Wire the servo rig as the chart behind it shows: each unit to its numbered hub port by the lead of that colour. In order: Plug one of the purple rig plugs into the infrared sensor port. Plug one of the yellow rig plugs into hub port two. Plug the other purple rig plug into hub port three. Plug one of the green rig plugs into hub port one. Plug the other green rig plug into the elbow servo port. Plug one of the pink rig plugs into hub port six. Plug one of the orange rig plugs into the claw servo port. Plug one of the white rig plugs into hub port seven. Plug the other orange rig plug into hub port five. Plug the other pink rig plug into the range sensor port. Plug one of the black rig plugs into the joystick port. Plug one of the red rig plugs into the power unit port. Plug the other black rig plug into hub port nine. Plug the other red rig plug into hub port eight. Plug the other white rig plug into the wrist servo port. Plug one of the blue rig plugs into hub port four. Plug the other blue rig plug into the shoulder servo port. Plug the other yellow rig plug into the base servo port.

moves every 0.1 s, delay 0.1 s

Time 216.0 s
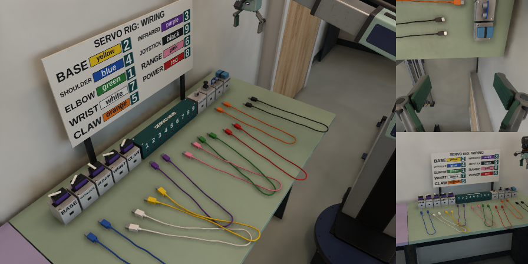C540 R551627560500600500419500559096e569576544

hold
B503500499
B510500495
B520500490
B531500484
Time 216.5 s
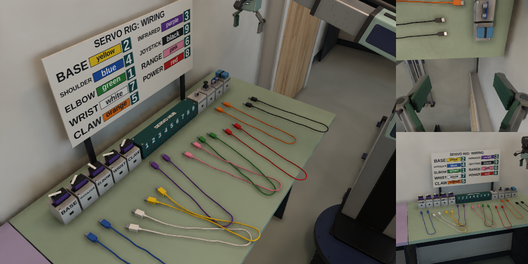C540 R550627559500600500420500560096e569576543

B541500480
B550501476
B557502472
B562503469
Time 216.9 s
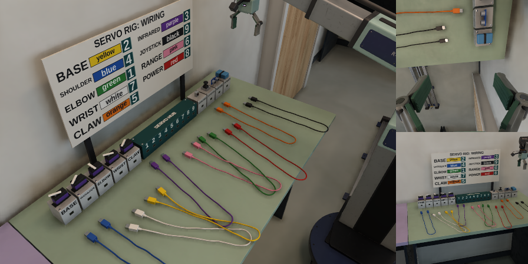C540 R547627553500600500423500564096e565576537

B566505467
B569507466
B570509465
B569511466
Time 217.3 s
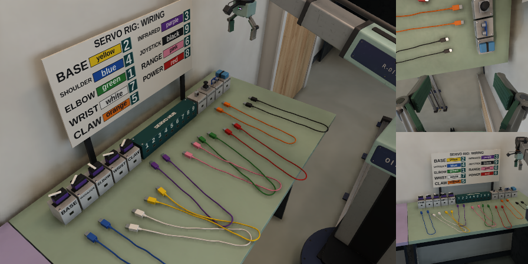C540 R542627543500600500430500572096e559576526

B566512467
B562512469
B556513471
B549513475
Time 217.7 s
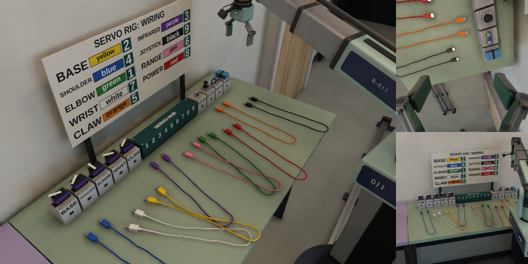C540 R539627532500600500437500578096e553576514

B541511479
B533509483
B523507488
B512504493
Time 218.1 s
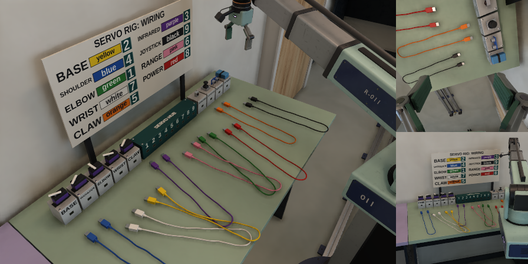C540 R537627525500600500442500581096e550576505

hold
hold
hold
hold
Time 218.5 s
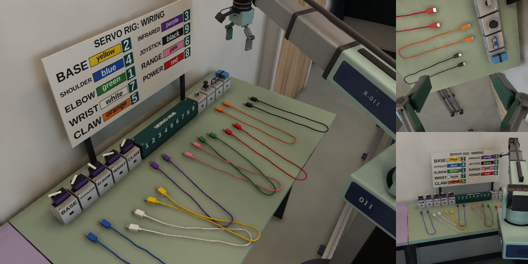C540 R538627525500600500443500582096e550576504

hold
hold
R491507490500504500460
R481516479500509500460
R470525467500514500460
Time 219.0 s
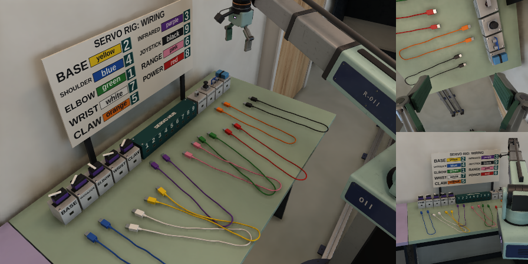C540 R536628523500600500445500583092e549576503

R464529460500518500460
R461532458500521500468
R460532457500523500500
R461531458500524500500
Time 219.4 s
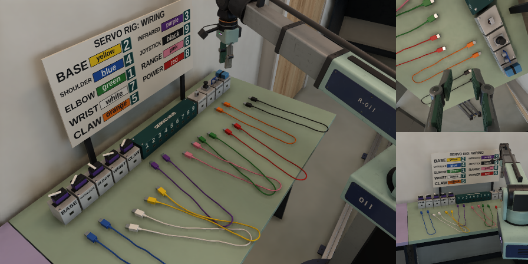C540 R524639509500600500464500593028e540585491

R463530459500524500500
R464529461500524501500
R465529462500524501500
R465528462500524501500
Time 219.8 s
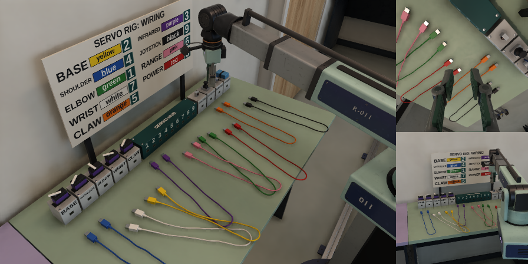C540 R510650495500600500493500600028e528594478

R466528462500523500500
R465528462500523500500
R465529462499523500500
R465529461499524501500
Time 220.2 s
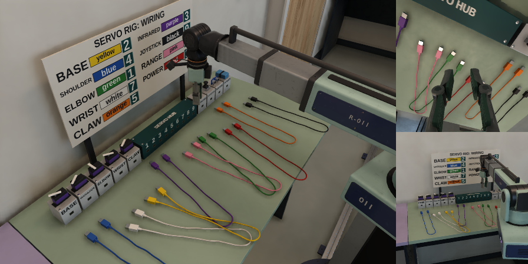C540 R498660482501600501522499598028e518603466

R464529461500524501500
R463530459500524501500
R462531458500524500500
R461533457499523500500
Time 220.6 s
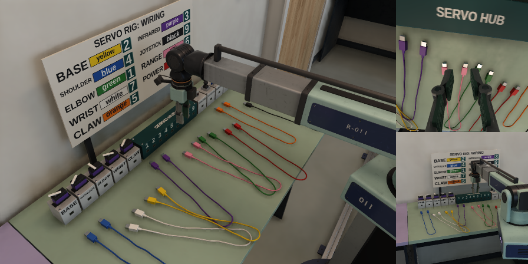C540 R485670467500600500549500587028e507612455

R461532457500522500500
R464529461500518501500
R470524468500514501500
R482515480499509501500
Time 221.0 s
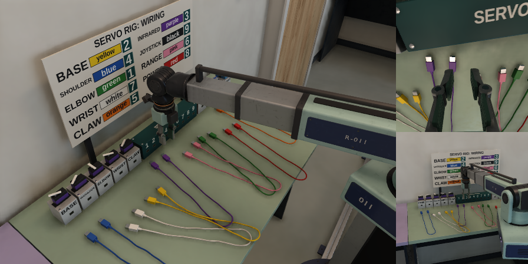C540 R472681453500600501569499572028e495621442

R492507490499504500500
hold
R500500500
hold
hold
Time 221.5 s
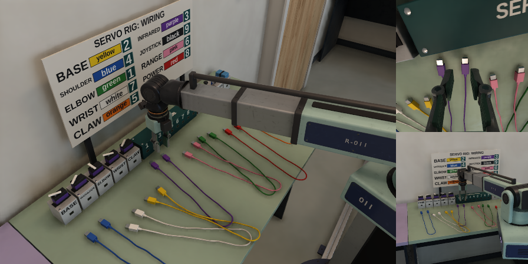C540 R469684449500600500573500568028e491625438

hold
R505508498
R509516496
R511524494
R509526495
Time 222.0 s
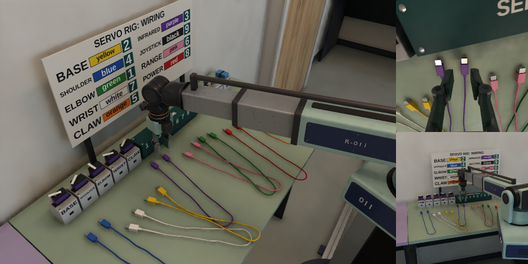C540 R470686449500600500573500568028e492627437

R506524497
R503520499
R501512500
hold
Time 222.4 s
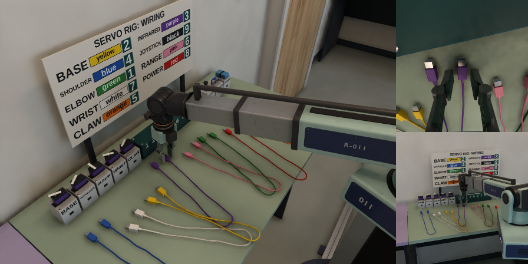C540 R472695447500600500573500568028e494634436

hold
hold
R500500500500501500472
hold
hold
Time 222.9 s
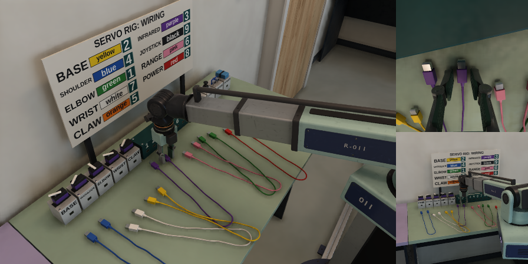C540 R472696447500600500573500568028e494635436

hold
hold
hold
R500497500
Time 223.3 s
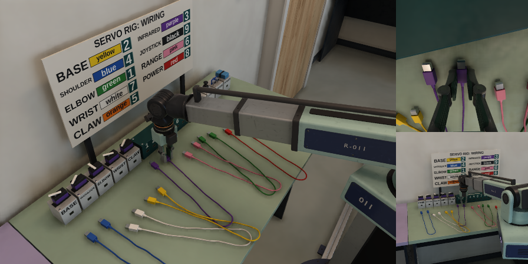C540 R472696447500600500574500568015e494635436

R501485500
R502470501500499500500
R507454505500498500500
R513445510500498500500
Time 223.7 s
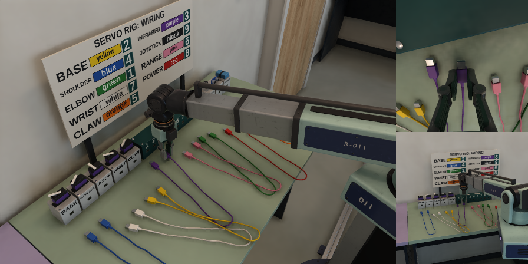C540 R473690448500600500573500568015e495632436

R525448519500498500500
R536458526500497500500
R546474533500497500500
R551487537500497500500
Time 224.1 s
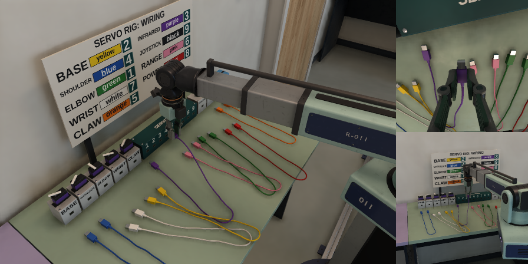C540 R482673454500600500571500570015e502616441

R554496539501497500500
R554499539501497499500
R554500539501497499500
R554500539500497499500
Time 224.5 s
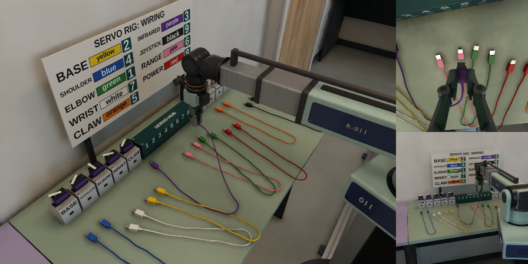C540 R501671468500600500568500573015e519613451

R554500540500497500500
R554500540500497500500
R552500541500497500500
R547500544501497499500
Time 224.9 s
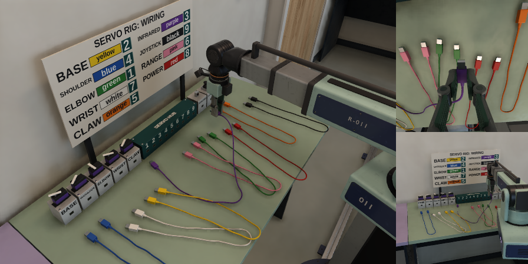C540 R520671482499600499566501575015e535613463

R527500550501497499500
R504501554501497499500
R478507552500497500500
R463515545500497500500
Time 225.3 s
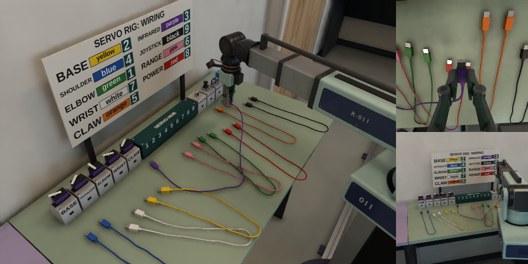C540 R528671500500600500563500578015e544613477

R462531534500497500500
R468544525
R480547515500498500500
R488541509
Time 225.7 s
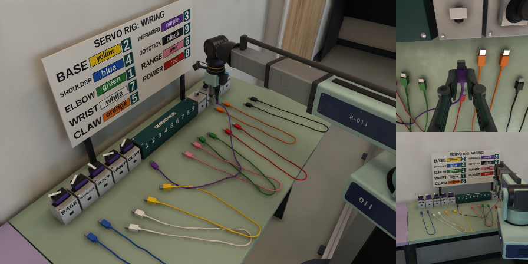C540 R516682512500600500560500580015e532621491

R495525503
hold
hold
R500500500
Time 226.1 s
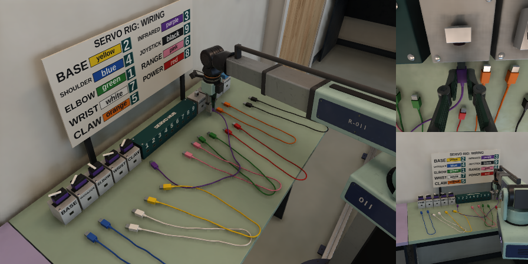C540 R514691513500600500559500580015e529631494

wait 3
R497500502
R495501505
R493501506
R493501506
